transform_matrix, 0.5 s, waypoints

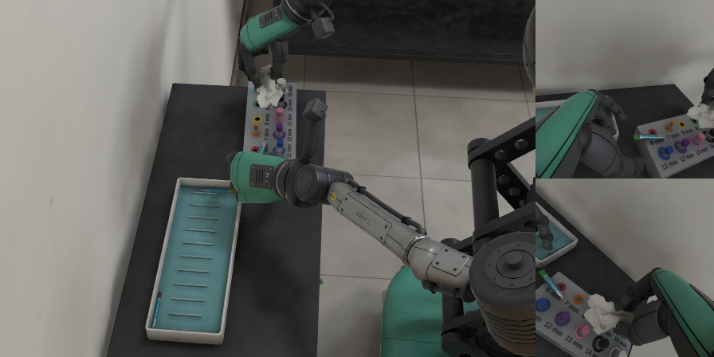R 523 -65 115, 1 1 -100, 98 19 1, 8, tips 12 29 126, 25 53 126, 7 51 128, -10 43 56, -22 41 51. L 505 100 82, 3 -71 -70, -100 -5 0, 40, tips 15 -8 124, 15 -82 125, 6 -43 74, -10 -40 66, -21 -39 59. Base. Camera 385 898 960, 9 -65 -75, -99 -13 0
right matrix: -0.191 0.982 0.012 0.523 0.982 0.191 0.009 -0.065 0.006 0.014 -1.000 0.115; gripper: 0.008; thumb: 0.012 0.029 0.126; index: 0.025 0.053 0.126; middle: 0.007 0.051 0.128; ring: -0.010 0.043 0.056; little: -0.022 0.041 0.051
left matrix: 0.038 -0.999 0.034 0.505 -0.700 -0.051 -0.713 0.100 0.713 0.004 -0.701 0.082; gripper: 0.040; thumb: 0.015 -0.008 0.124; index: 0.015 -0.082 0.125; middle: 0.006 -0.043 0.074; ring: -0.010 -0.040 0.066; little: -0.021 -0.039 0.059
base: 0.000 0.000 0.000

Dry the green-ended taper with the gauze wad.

right matrix: -0.191 0.982 0.010 0.525 0.982 0.191 0.008 -0.080 0.006 0.011 -1.000 0.115; gripper: 0.000; thumb: 0.016 0.050 0.120; index: 0.022 0.045 0.123; middle: 0.005 0.040 0.122; ring: -0.010 0.043 0.057; little: -0.021 0.042 0.051
left matrix: -0.038 -0.998 -0.042 0.515 -0.701 0.057 -0.711 0.073 0.712 0.002 -0.702 0.071; gripper: 0.014; thumb: 0.015 -0.027 0.125; index: 0.015 -0.066 0.125; little: -0.022 -0.039 0.059
